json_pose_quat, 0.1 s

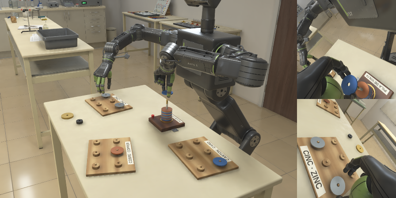R 446 -278 58, 3 1 -100, 77 64 3, 55, tips 15 11 124, 24 81 125, 6 82 125, -10 40 66, -22 39 60. L 304 116 156, -1 -3 -100, 35 94 -3, 42, tips 15 -17 124, 24 -73 126, 6 -74 126, -10 -41 63, -21 -40 57. Base. Camera 907 1089 605, -43 -81 -39, -89 46 0
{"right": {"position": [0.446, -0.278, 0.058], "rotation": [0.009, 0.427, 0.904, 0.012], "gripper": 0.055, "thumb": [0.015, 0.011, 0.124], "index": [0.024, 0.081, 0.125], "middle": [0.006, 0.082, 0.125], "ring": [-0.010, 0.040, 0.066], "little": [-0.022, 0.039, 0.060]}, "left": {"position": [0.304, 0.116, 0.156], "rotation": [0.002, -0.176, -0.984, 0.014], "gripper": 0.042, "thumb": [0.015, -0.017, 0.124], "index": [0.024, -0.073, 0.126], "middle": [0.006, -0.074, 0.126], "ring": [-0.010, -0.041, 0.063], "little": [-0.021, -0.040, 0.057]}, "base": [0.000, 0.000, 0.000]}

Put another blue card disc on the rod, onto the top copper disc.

{"right": {"position": [0.446, -0.278, 0.057], "gripper": 0.056, "little": [-0.021, 0.039, 0.059]}, "left": {"position": [0.304, 0.116, 0.148], "gripper": 0.027, "thumb": [0.016, -0.021, 0.124], "index": [0.023, -0.071, 0.125], "middle": [0.006, -0.073, 0.125], "ring": [-0.010, -0.041, 0.062], "little": [-0.021, -0.040, 0.056]}}
